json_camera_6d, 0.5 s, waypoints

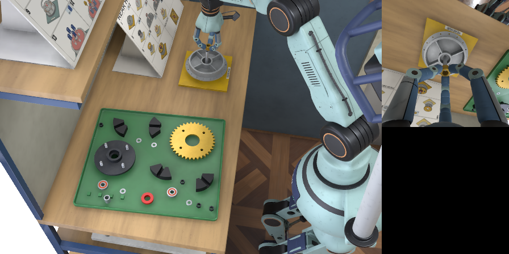R 63 -291 1599, 0 59 80, -34 76 -56, 15, tips 0 -15 146, 14 8 146, -14 8 146. Base. Camera 1255, 1 -59 -81
{"arm": {"position": [0.063, -0.291, 1.599], "rotation": [0.940, 0.275, -0.201, -0.341, 0.756, -0.559], "gripper": 0.015, "thumb": [0.000, -0.015, 0.146], "index": [0.014, 0.008, 0.146], "middle": [-0.014, 0.008, 0.146]}, "base": [0.000, 0.000, 0.000]}

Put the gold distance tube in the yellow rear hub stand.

{"arm": {"position": [0.062, -0.288, 1.602], "rotation": [0.937, 0.282, -0.206, -0.349, 0.753, -0.558], "gripper": 0.001, "thumb": [0.000, -0.008, 0.143], "index": [0.003, 0.002, 0.140], "middle": [-0.003, 0.001, 0.140]}, "base": [0.000, 0.000, 0.000]}
